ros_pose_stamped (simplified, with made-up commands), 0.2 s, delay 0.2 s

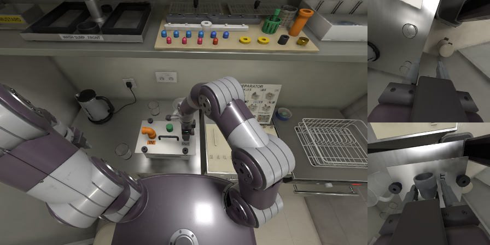R 404 1 207, 0 -1 -100, -100 -6 0, 60. L 217 402 361, 1 0 -100, -99 -16 -1, 44. Base. Camera 13 4 904, 55 2 -83, 3 -100 0
right_pose: {position: {x: 0.4040, y: 0.0014, z: 0.2070}, orientation: {x: 0.727, y: -0.687, z: 0.002, w: 0.004}}
right_gripper: {position: 0.0598}
left_pose: {position: {x: 0.2172, y: 0.4023, z: 0.3613}, orientation: {x: -0.761, y: 0.649, z: -0.004, w: 0.003}}
left_gripper: {position: 0.0439}
base: {forward: 0.0000, left: 0.0000, turn_left: 0.000}

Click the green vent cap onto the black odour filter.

right_pose: {position: {x: 0.4031, y: 0.0017, z: 0.2006}, orientation: {x: 0.728, y: -0.686, z: 0.003, w: 0.001}}
left_pose: {position: {x: 0.2165, y: 0.4022, z: 0.3613}, orientation: {x: -0.761, y: 0.649, z: -0.004, w: 0.003}}
base: {forward: 0.0000, left: -0.0001, turn_left: 0.000}
